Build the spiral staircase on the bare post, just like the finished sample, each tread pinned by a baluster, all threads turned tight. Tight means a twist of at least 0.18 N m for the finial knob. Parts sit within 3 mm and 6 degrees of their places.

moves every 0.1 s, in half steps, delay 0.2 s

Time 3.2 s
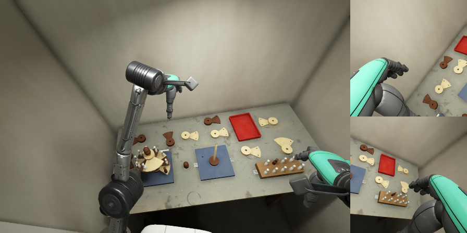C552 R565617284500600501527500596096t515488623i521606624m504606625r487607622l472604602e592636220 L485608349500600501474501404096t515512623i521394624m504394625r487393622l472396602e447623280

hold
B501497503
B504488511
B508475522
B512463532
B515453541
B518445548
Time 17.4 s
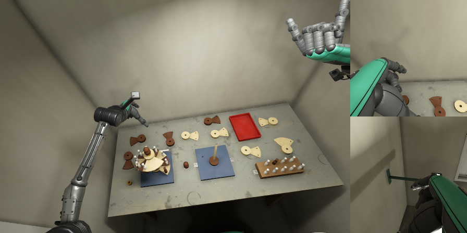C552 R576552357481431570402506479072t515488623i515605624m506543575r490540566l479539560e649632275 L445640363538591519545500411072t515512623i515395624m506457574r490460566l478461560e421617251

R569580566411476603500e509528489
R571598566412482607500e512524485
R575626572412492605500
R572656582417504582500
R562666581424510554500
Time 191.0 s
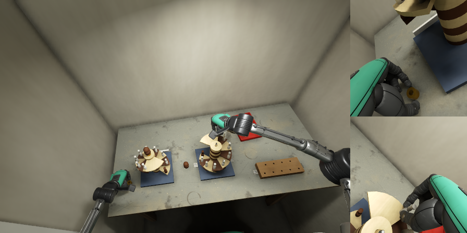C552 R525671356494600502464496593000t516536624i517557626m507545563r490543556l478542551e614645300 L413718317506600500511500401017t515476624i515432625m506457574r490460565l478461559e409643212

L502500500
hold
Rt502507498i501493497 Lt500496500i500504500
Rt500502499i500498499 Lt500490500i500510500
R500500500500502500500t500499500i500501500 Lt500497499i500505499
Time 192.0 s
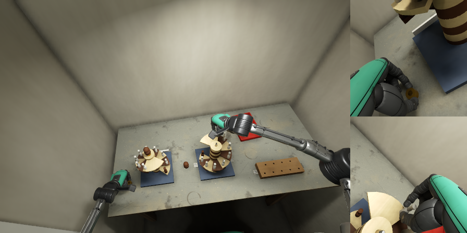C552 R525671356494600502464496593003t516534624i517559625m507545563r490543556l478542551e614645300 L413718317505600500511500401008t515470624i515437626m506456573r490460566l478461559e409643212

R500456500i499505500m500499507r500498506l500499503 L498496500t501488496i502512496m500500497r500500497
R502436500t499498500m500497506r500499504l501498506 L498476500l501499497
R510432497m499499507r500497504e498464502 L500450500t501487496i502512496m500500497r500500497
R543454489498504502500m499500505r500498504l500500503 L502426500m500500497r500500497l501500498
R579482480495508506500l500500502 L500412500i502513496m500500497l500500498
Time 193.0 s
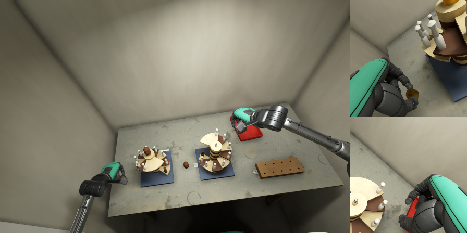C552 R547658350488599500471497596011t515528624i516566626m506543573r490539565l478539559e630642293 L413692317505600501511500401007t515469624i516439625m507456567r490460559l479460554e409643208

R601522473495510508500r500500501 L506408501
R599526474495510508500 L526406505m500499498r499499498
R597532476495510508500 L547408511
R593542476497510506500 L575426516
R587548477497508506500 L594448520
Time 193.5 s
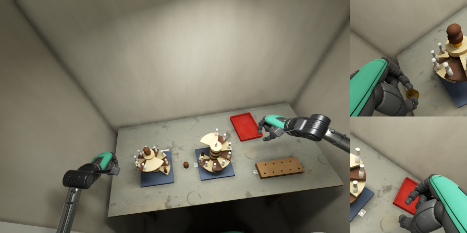C552 R573664343481598498480498598011t515528624i516566626m506543574r490540566l479539560e651644273 L417667317505600501511500401007t515469624i516439625m507456563r490458557l478459552e409641211

R577550480497508506500 L604466521
R562544485497506506500 L606472523
R543534489498504504500 L606480523
R529522493 L608484524e513464562
R515512496498502500500 L610490522e517462564
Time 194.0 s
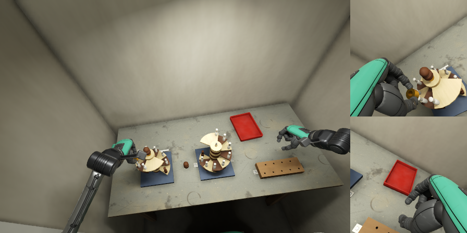C552 R592675339475597497487499599011t515528624i516566626m506543574r490540566l479539560e662641251 L439655322505600501511500401007t515469624i516439625m507455563r490458556l478459551e409635223

R508506499 L610494522e525462571
L610502522e530468576
L610504522e536468576
L610506522e542466575
L610508522
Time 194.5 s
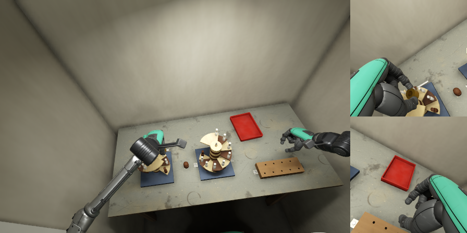C552 R596678338475597497489500599011t515528624i516566626m506543574r490540566l479539560e663640247 L471653329505600500511500401007t515469624i516439625m507455563r490458556l478459551e414626241

L610508522
L610510522
L610510522e571478572
L608510522e577478567
L602508521e576484558
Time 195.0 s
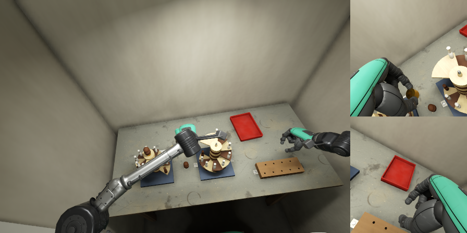C552 R596678338475597497489500599011t515528624i516566626m506543574r490540566l479539560e663640247 L501656335505600500511500401007t515469624i516439625m507455563r490458556l478459551e427618262

L591510518e569490548
L559516510e547498531
L528522505e524504517
L508518501
L500512500
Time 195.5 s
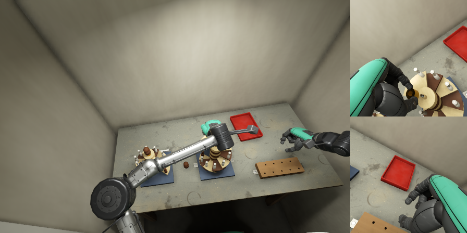C552 R596678338475597497489500599011t515528624i516566626m506543574r490540566l479539560e663640247 L523659340505600500511500401007t515469624i516439625m507455563r490458556l478459551e446615276

hold
hold
hold
L504506500501500506500
L506512501503500510500
L506516501503500510500
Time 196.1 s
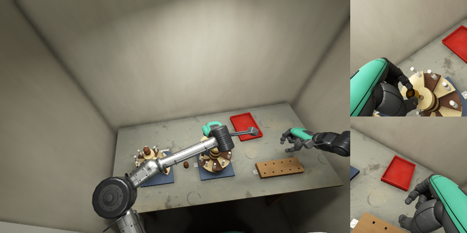C552 R596678338475597497489500599011t515528624i516566626m506543574r490540566l479539560e663640247 L523661340505600501511500401007t515469624i516439625m507455563r490458556l478459551e446616277

L504518500503500508500
L500522498
L500522498
L500522500
L500520500
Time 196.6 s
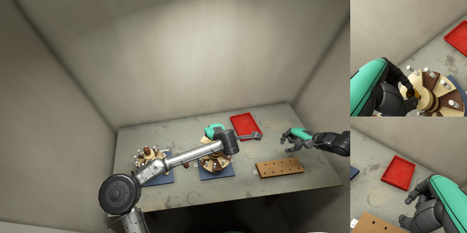C552 R596678338475597497489500599011t515528624i516566626m506543574r490540566l479539560e663640247 L524666340497600503511503401007t515469624i516439625m507455563r490458556l478459551e449616279

L500514500
L500508500
L500504500
hold
Lt503488497r500499499l500499499
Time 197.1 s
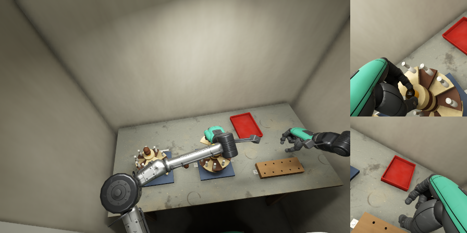C552 R596678338475597497489500599011t515528624i516566626m506543574r490540566l479539560e663640247 L524670340498600503511503401007t515469624i516439625m507455563r490458556l478459551e449618280

hold
hold
Rt500495501i500506501m500500504
Rt500483503i500516502m499505523
Rt500471502i502530501m498528544
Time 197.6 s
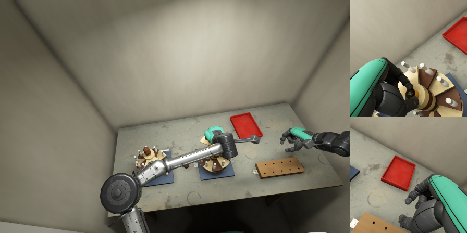C552 R596678338475597497489500599011t515528624i516566626m506543574r490540566l479539560e663640247 L524671340498600503511503401007t516469624i516439625m507455563r490457555l478458551e449618280

Rt500467498i506532498m498552545
Rt500475496i506523497m499552528
Ri506511497m502538508
Rm502519500
Lt501487496
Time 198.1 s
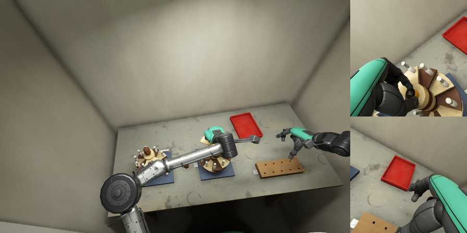C552 R596678338475597497489500599077t515497626i519599626m504578623r490540566l479539560e663640247 L524671340498600503511503401007t516469624i516439625m507455563r490457555l478458550e449618280

R496500498t500503501i501499500m501496500 Lt500490497i501509497
R479502488500496500500t500509501i501493500m501488500 Lt500497499i500503499
R458506477500492498500t500511501i500491500m500488500 L500500500500502500500t500501500i500499500
R433508467500488496500t500512500i500493499m500488500 Lt501501500i500499500
R416510459503486494500t500511500i500492499m500488500 Lt501502500i500498500
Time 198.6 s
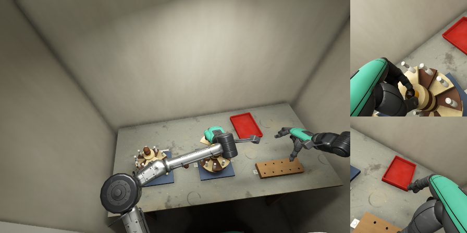C552 R595678337475597497488500599093t515491624i524599626m506600625r490540566l479539560e663640247 L524671340498600503511503401008t515469624i515438625m507455563r490457555l478458550e449618280

R407512452503484494500t500512500i500490500m500488500 Lt501502500i500498500
R405512450501482494500t500514500i500489500m500488500 L500496500t500506500i500494500m500500502r500501502l500501501
R403510451501482494500t500512500i500488500m500493500e475518562 L500476500i500493500l501503503
R403510451501482494500t500509500i500490500m500495500 L496456498500498500500t499505500m500502507r500500505l500501504
R403510449503482494500t500502500i500495500m500496500 L475448489500498498500m500502508r500501504l501502504
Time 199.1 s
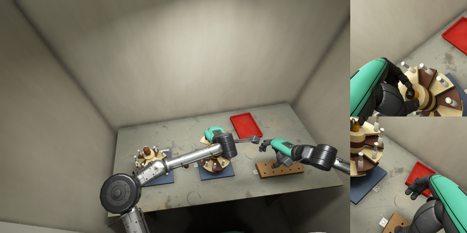C552 R573681325480598495475500597057t515510624i523584626m506581625r490540566l479539560e660645256 L524670340498600503510503401013t516473624i515435625m507455563r490458556l478458551e449618279

R403514449503482494500t500502500i500497500 L448454478501498494500m499501507r500501507l501501505e448486462
R401512451503482494500t501502500i500498500 L421464469501500490500m499499505l500500503
R398512453503482494500t500501500i500499500e429524583 L406478462499502490500m500500502r500501504l500500503
R398514461503482494500t500501500e417520582 L398486459499500490500m500500502r500500502
R398518473503482494500e408522575 L398488459499500490500m500500501
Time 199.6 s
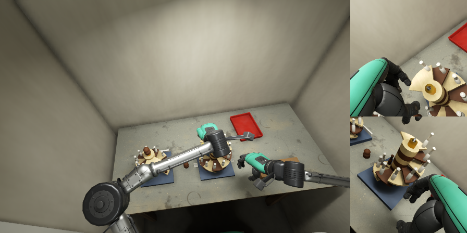C552 R548684312487599494459500591041t515518624i523574626m506574625r490540566l479539560e648652276 L514659336502600504512503401020t515478624i515429625m506457572r490459564l479461557e439615272

R397522487502482496500e400522566 L400488459499500488500l501500501
R397526503504480496500e402518554 L402486459497500488500
R401532522504482496500e407518540 L400488459497500490500
R407534540504484496500e414512529 L398486459499500490500
R417536558502484496500 L400486459499500490500
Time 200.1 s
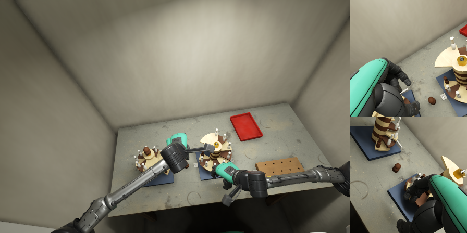C552 R521690306494600495444500583040t515519624i523574626m506574625r490540566l479539560e623657295 L488656325512599503512502401020t515478624i515429625m506457574r490459566l479461559e417623248

R426538571504486496500 L402488459499500490500
R433538577504488498500 L410490462499500490500
R437538580504488498500 L421490467499500492500
R444534574502490498500 L444492478499500494500
R453530565504492500500 L465494486
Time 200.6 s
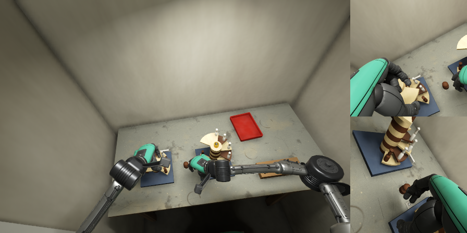C552 R499699321499600498433501574040t515519624i523574626m506574625r490540566l479539560e602660301 L463652314522597503512501401020t515478624i515429625m506457574r490459566l479461559e409634222

R467522549504494502500 L481498494500500498500
R480514532502496500500 L490500497
R490508519 L496500498
R495504512502498502500
hold
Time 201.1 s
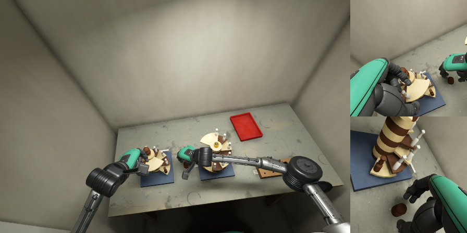C552 R487706335501600499428501569040t515519624i523574626m506574625r490540566l479539560e589661301 L453651311526597503511501401020t515478624i515429625m506457574r490459566l479461559e408638214

hold
hold
R500514500e500498502
R500530502
R500540502
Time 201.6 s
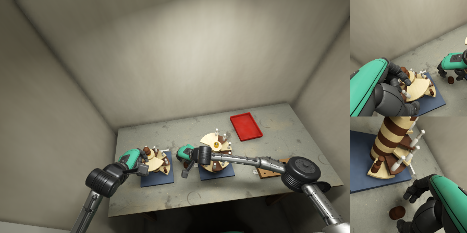C552 R487707337500600500427500569040t515519624i523574626m506574625r490540566l479539560e588661301 L453651310526597503512500401020t515478624i515429625m506457574r490459566l479461559e408638214

R500540500
R500532500
R500522500
R500512500
R500506500
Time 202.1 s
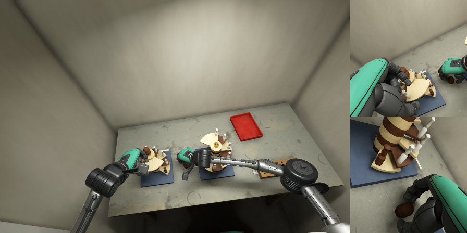C552 R487716337500600500427500569040t515519624i523574626m506574625r490540566l479539560e588664300 L453651310526597503512500401020t515478624i515429625m506457574r490459566l479461559e408638214

hold
hold
hold
Rt500506500i500494500m500494500
Rt500511500i500488500m500489500
Rt500512500i500487500m500488500
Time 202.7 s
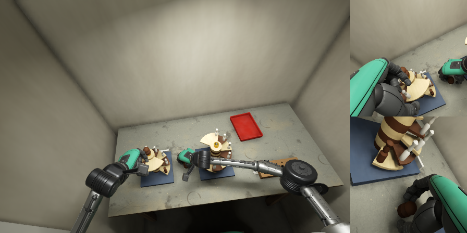C552 R487717337500600500427500569040t515519624i523574626m506574625r490540566l479539560e588665300 L453651310526597503512500401020t515478624i515429625m506457574r490459566l479461559e408638214

Rt500507500i500494500m500494500
Rt500501499m500499499
Rt501511497i499494498m500495498r500501499l500500499
Rt502521493i498489496m499490496r500500497l500500497
Rt503528489i498485494m499487494
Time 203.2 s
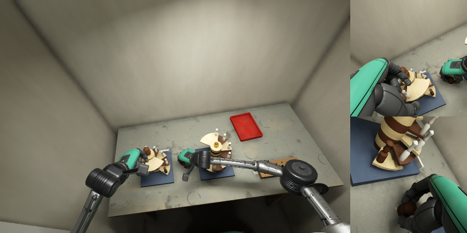C552 R487717337500600500427500569023t515527625i524564626m506565626r490540566l479539560e588665300 L453651310526597503512500401020t515478624i515429625m506457574r490459566l479461559e408638214

R502488498i498486495r500500497
R502466498t504528490i498485495m500487495r500500497l501500498
R510442497500492500500r500500497l501501498
R523426492500478498500i497484495r500500497l501501498
R534422488500468498500t503526490r500500497l500500498
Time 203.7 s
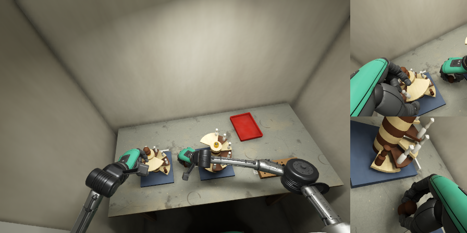C552 R487713337500600500427500568019t515529624i524563626m506563625r490540562l479540556e588664300 L453651310526597503512500401020t515478624i515429625m506457574r490459566l479461559e408638214

R540424484500464500500t503525491i497485495m499488495l500500498e548464507
R542428484498462500500t503524492i498486495r500501497l500500498
R540428484498462500500t503523492m500489495l500501498
R540428484498462500500t502522493m500490496
R542430486500462500500i498487496r499501499l500501499
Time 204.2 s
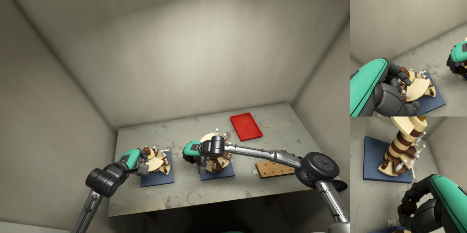C552 R496693334500600500410500544019t515529624i523563626m505563625r491540558l479540553e599656302 L453651310526597503512500401020t515478624i515429625m506457574r490459566l479461559e408638214

R542430486500462500500t502521493r499501499l500501499
R539434488498462500500i498488496m500491496
R539436492498462500500r500502499
R540440498498462498500
R540444502500462498500
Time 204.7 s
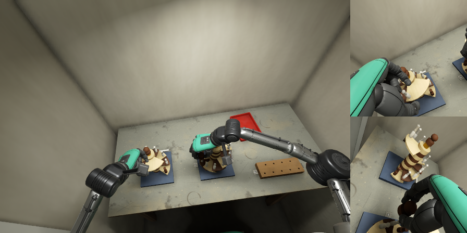C552 R507675330500600500401500511019t515529624i524563626m506563625r490542556l478542551e607650302 L453651310526597503512500401020t515478624i515429625m506457574r490459566l479461559e408638214

R539448508500462500500t503522493i498487496m500490496
R538456518498464500500
R537466530498464500500
R534476536500464500500
R530484537500468498500e475476505
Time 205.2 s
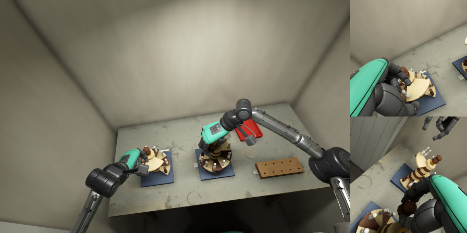C552 R517661332500600500403500477019t515529624i524563626m506563625r490543556l478542551e607646302 L453651310526597503512500401020t515478624i515429625m506457574r490459566l479461559e408638214

R523496531500476498500
R514508518500486500500
R507514507500494500500
R504512502
R500508500
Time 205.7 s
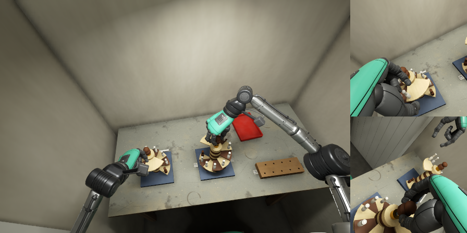C552 R523660339500600500410500456019t515529624i524563626m506563625r490543556l478542551e602643303 L453651310526597503512500401020t515478624i515429625m506457574r490459566l479461559e408638214

R500504500
hold
hold
R498506502494500501500
R498514504490500501500
R498520504492500501500
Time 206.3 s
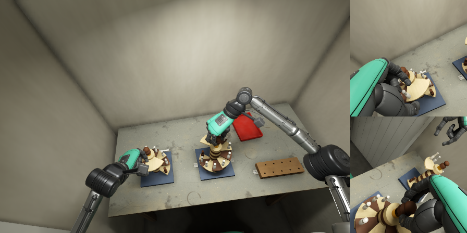C552 R524661340500600500410500456019t515529624i524563626m506563625r490543556l478542551e602643303 L453651310526597503512500401020t515478624i515429625m506457574r490459566l479461559e408638214

R498518502
R500512500498500500500
R500508498
R500504500500508500500
R500504500502520500500
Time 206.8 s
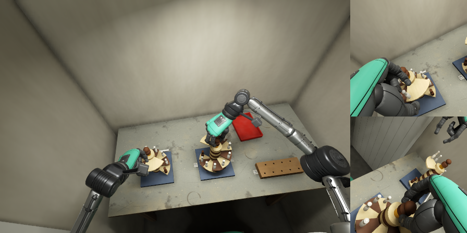C552 R523665340500600495410497456019t515529624i524563626m506563625r490543556l478542551e601646303 L453651310526597503512500401020t515478624i515429625m506457574r490459566l479461559e408638214

R502504498504540498500t503521493m499491496
R502504498504560498500
R500504498504582496500e570496481
R500502498506600497500
R500502498504608496500
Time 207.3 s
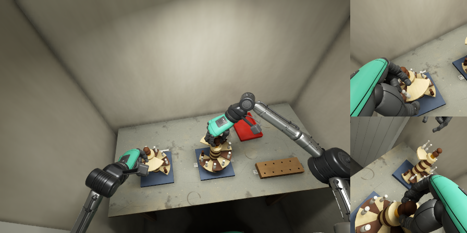C552 R523665340499600497402499481019t514529624i524563626m506563625r490543556l478542551e609647302 L453651310526597503512500401020t515478624i515429625m506457574r490459566l479461559e408638214

R500502500502610498500
R500502500500610500500t505522493i498487495
R500502498500610500500
R500502498500610498500e456466515
R500502498500608498500t504523492i497486495m500490496
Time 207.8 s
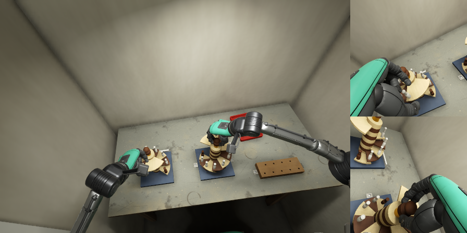C552 R523666340500600500428500569019t514529624i524563626m506563625r490543556l478542551e619642299 L453651310526597503512500401020t515478624i515429625m506457574r490459566l479461559e408638214

R500502498500588498500t504524492i497485495
R500502498500566498500
R500502498500542498500
R500502498500524498500
hold
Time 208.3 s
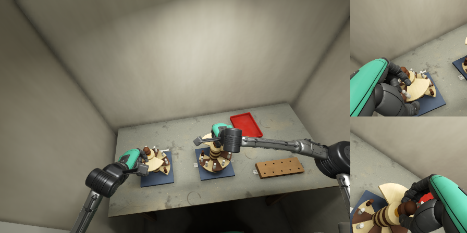C552 R523666340499600500504500600019t514529624i524563626m506563625r490543556l478542551e606636302 L453651310526597503512500401020t515478624i515429625m506457574r490459566l479461559e408638214

R500502498498504498500
hold
R500502498500500500500
hold
hold
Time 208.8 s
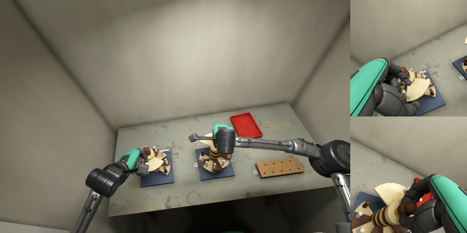C552 R523666340500600500515500599019t514529624i524563626m506563625r490543556l478542551e603636303 L453651310526597503512500401020t515478624i515429625m506457574r490459566l479461559e408638214

R498500500498498500500t503518494i498488496m500492497
R496498500498494500500t501506499i499496499m500497499
R498498500500482500500t500499500i500501500m500501500e512494497
R498498500500468500500t500499500i500501500m500501500
R498500500500438500500t500499500i500502500m500502500
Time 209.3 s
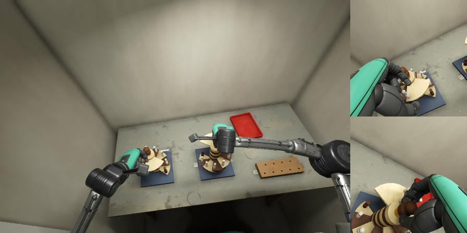C552 R523666340500600500513500599019t514529624i524563626m506563625r490543556l478542551e603636303 L453651310526597503512500401020t515478624i515429625m506457574r490459566l479461559e408638214

R498500500500410500500t500498500i500502500m500502500
R502500500500396502500t500495500i500507500m500505500r500499501l500499501
R502498500500394502500t500493500i500507500m500507500r500499502l500500503
R502498502500394502500t500496500r500498506l501498505e534522488
R500500502500392502500m501503500r500499504l500499503
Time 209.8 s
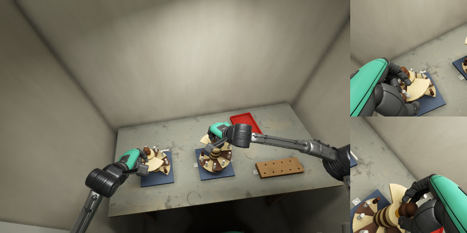C552 R522666340501600500453501588027t514525624i524567626m506567625r490543556l478542551e615639300 L453651310526597503512500401020t515478624i515429625m506457574r490459566l479461559e408638214

R502500502500392502500r500497504l501498505
R500500502500394502500r500498503
R500500502500394502500t501500500r500499503l501499503
R500500500500392500500r500500502l500500502
R498500500500392500500r500500502
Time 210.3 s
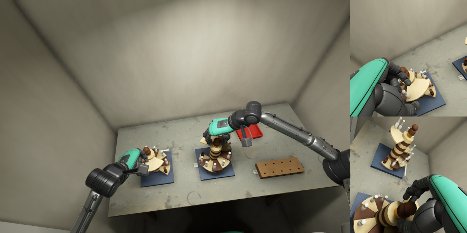C552 R523665340500600500401500511037t514521624i524572626m507573625r490539562l479539558e615645300 L453651310526597503512500401020t515478624i515429625m506457574r490459566l479461559e408638214

R498500500500396500500r500500502e398472515
R498500498500414500500r500501501e413460507
R500500498500436500500r500501501e436456501
R502498500500460500500
R502500500500476500500
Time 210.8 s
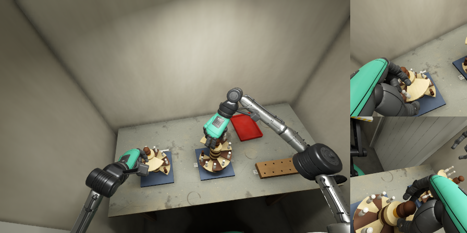C552 R522666340500600500431499428037t515521624i524572626m507573625r490539565l478539560e592641304 L453651310526597503512500401020t515478624i515429625m506457574r490459566l479461559e408638214

Re488488499
hold
hold
hold
R504498498500502498500t500506500i500493500m500494500
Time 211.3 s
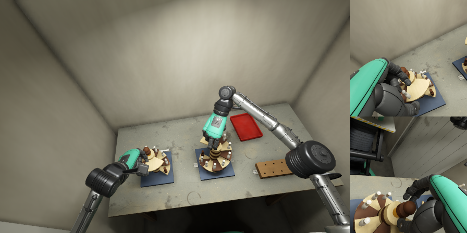C552 R523665340500600500448499415037t515521624i524572626m507573625r490540566l478539560e586636303 L453651310526597503512500401020t515478624i515429625m506457574r490459566l479461559e408638214

R506498499500508498500t500511500i500488500m500488500
R506498499502522500500t500503499i499497499m500498499
R504500500502538500500t501512497i499494498m499494498r500500498l500500499
R502500500500564500500t502521493i498492497m499491496r500500497l501500497
R500500500500586500500t503527491i498486496m499486495e598510490
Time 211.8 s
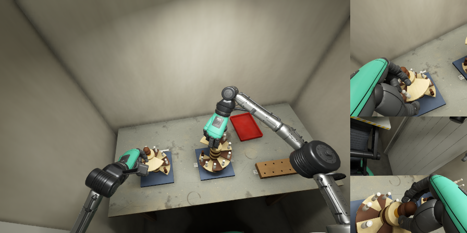C552 R524665340500600500438500421024t515527624i524565625m507567625r490540566l478539560e589637304 L453651310526597503512500401020t515478624i515429625m506457574r490459566l479461559e408638214

R500498500502598500500r500500497
R500498500502600500500i498486495r500500497l501500498
R500498502500600500500l500500498
R500498502500600500500r500500497l500500498
R500498502502600500500l500500498e542464480
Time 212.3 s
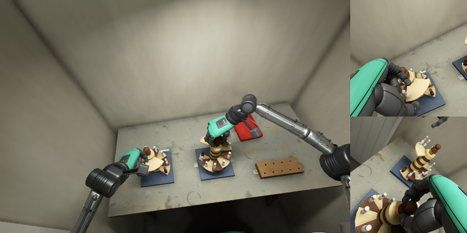C552 R524666340501600500401501490019t515530624i524564625m506565625r490540561l479539556e612639301 L453651310526597503512500401020t515478624i515429625m506457574r490459566l479461559e408638214

R500498502502600500500t502525491i498487496r500501497l500501498
R500498502500602500500
R500498502500602502500l500501498
R500498502500602500500r499501499e463458508
R500498502500600500500
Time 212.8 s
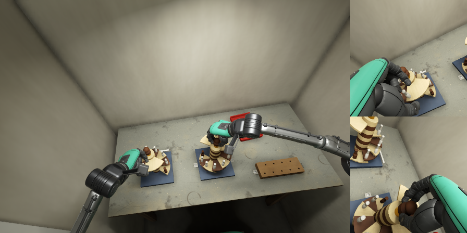C552 R523666340501600500431501573018t516531624i524564625m506564625r491541558l479540553e621631297 L453651310526597503512500401020t515478624i515429625m506457574r490459566l479461559e408638214

R500498502500600500500
R500498502500602500500i497486495r500501499l500501499e416472517
R500500502500602498500
R500500500500598498500e411476505
R500500500500580500500e422464496
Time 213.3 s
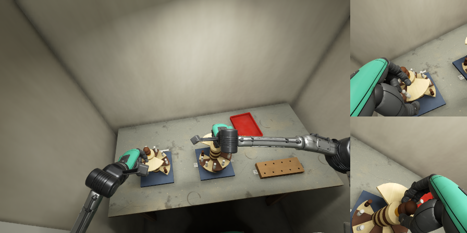C552 R523666340500600500516500599018t516530624i524563625m506564625r490542557l478541551e606623300 L453651310526597503512500401020t515478624i515429625m506457574r490459566l479461559e408638214

R500500500500558500500e443458488
R502500498500536500500
R502500498498522500500e481486494
R502500498498510500500
hold
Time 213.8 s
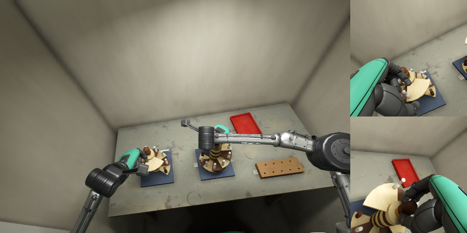C552 R523666340500600501567499574018t515530624i524563625m505564625r490542556l478542551e589615299 L453651310526597503512500401020t515478624i515429625m506457574r490459566l479461559e408638214

hold
R502498500500496500500t501519494i498490497m500492497r500501500
R504498500500494500500t500507498i499496499m500497499
R504498500500484500500t500499500i500501500m500501500r500499500
R502498498498470500500t500499500i500501500m500502500r500499500
